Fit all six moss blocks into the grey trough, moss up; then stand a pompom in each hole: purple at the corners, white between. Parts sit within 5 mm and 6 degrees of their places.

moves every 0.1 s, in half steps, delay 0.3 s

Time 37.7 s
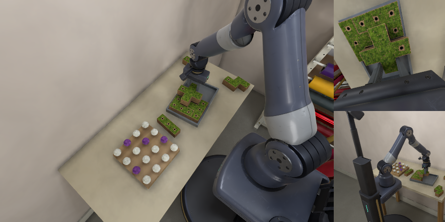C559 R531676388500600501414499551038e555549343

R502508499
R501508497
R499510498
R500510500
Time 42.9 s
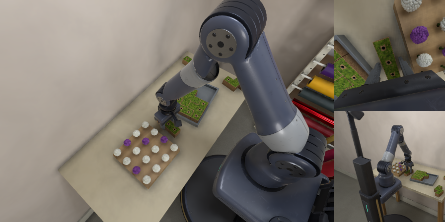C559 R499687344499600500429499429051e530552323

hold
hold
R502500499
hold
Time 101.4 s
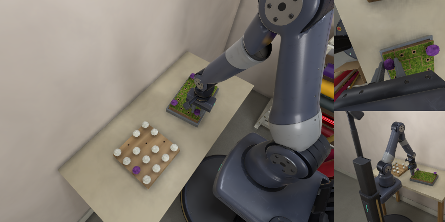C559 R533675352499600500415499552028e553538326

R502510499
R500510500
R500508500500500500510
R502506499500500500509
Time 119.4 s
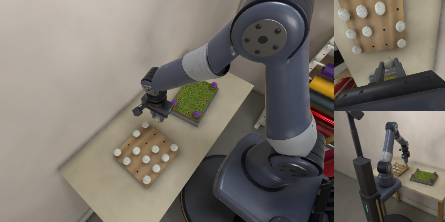C559 R491662341499600500414499552028e540540313

R559508593
R548518576
R536530555
R520534531
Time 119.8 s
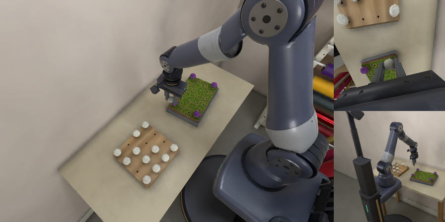C559 R505662363499600500414499552028e546540324

R509534512
R503524503
R503510501
R502504499
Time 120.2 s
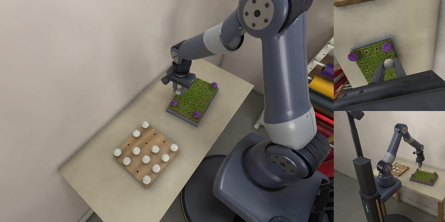C559 R513668376499600500414499552028e548545332

hold
hold
hold
hold
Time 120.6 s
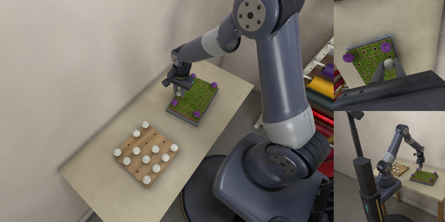C559 R513671376499600501414499552028e547546334

hold
R500500500
R498502501
R498504501
R500506500
R500508500
R502510499
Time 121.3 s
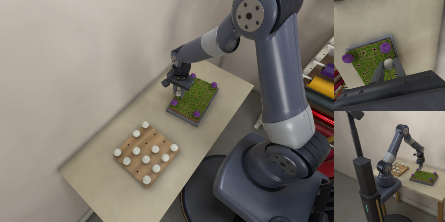C559 R513672376499600501414499552028e546547334

R502510499
R502508499
R502508499
R502508499
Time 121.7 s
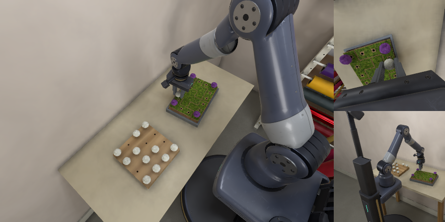C559 R513674376499600501414499552028e545548335

R502508499
R500508500
R500510500
R502510499
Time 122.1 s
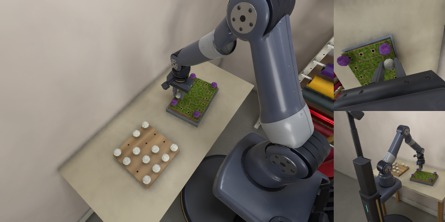C559 R513676376499600501414499552028e545549336

R502508499500500500510
R502504499500500500509
hold
hold
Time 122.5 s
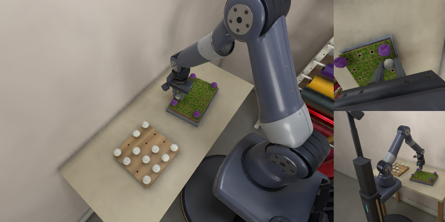C559 R513678376499600501414499552028e544550337

hold
hold
R502484499
R502470499
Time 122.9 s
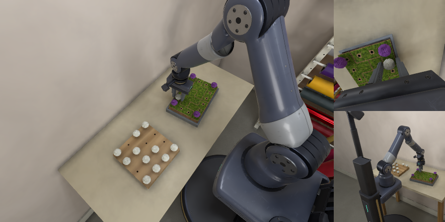C559 R513679376499600500414499552037e543551338

R502460499
R499458496500500500504
R485466484
R469480469
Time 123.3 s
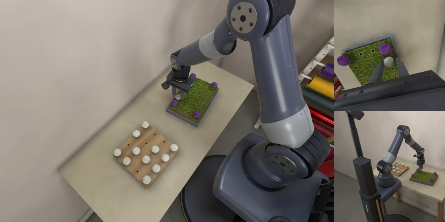C559 R513674376499600501414499552037e545549336

R449490449
R432494434
R421496421
R415498416
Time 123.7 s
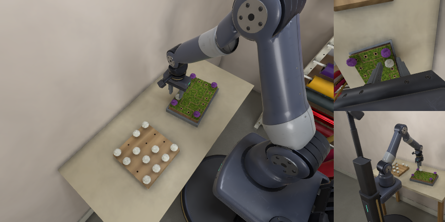C559 R508668372499600501414499552041e545545331

R415500415
R418504418
R429510431
R445518446
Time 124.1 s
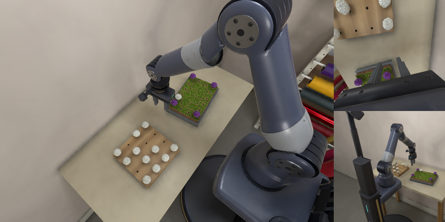C559 R490668355500600501414499552041e537546323

R466526466
R483526483
R495520493
R502510499
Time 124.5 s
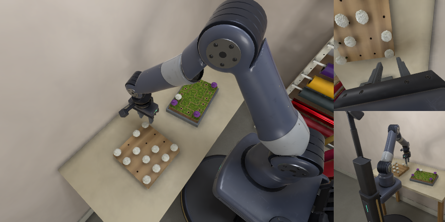C559 R475671341500600501414499552041e528549315

hold
R503500501
hold
hold
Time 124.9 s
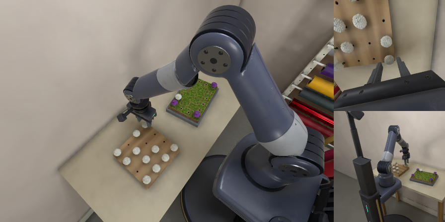C559 R474675340499600501414499552041e524552315

R502498499
hold
R502500499
R502510499
R502520499
R502524499
R503526501
R503518501
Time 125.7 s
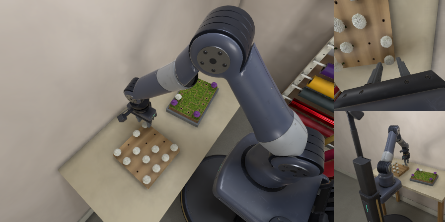C559 R474676339499600501414499552041e524553315

R502506499
R502500499
R502500499500500500478
hold
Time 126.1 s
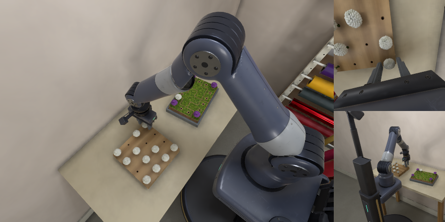C559 R474681340499600500414499552041e521556317

hold
hold
hold
hold
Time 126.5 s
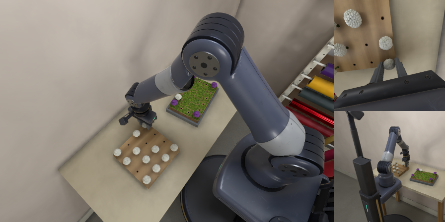C559 R474682339499600501414499552031e521556317

R503482501
R503462501
R505438502
R512422508
R533424532
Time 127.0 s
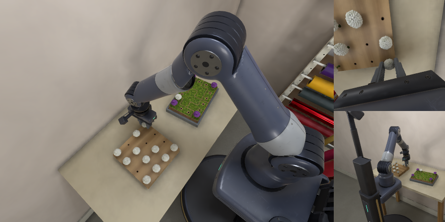C559 R474679340499600501414499552028e522555316

R555442556
R576466576
R587486589
R590496592
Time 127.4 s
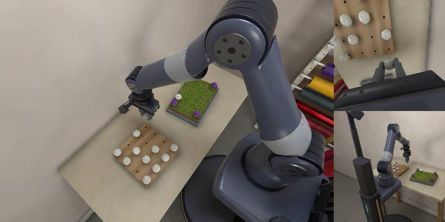C559 R478664344499600501414499552028e530547315

R593498593
R590502592
R587506589
R574516577502500499500
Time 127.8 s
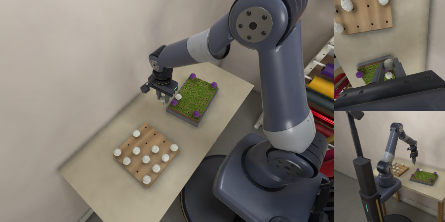C559 R497661363499600500414499552028e541543323

R556526558
R534536534
R517538517
R507526506
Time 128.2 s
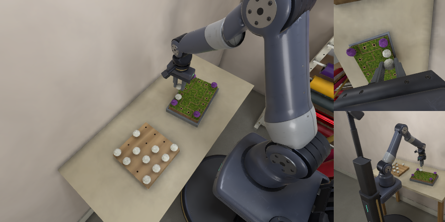C559 R514664381499600500414499552028e549544332

R502512499
R501504497
hold
hold
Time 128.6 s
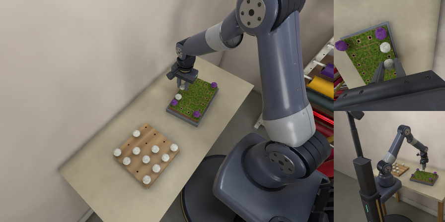C559 R518670385499600501414499552028e549548338

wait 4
R501500497
hold
hold
hold
R500500500
R500504500
R502508499
R502510499
R502508499
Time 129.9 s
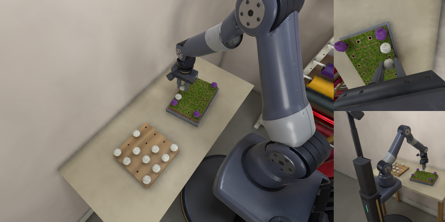C559 R518671385499600501414499552028e549548338

R502508499
R502510499
R502510499
R502510499
